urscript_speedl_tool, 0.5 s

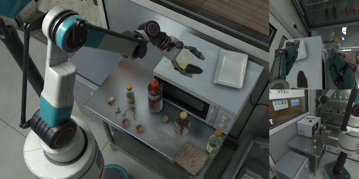R 173 1168 794, 73 63 -26, -60 41 -68, 79. Camera 2498, -6 86 50, 100 7 0

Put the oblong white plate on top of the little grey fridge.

speedl(in_tool([-0.142, -0.057, 0.045, 0.01, -0.01, 0.69]), a=5)
rq_move(142)
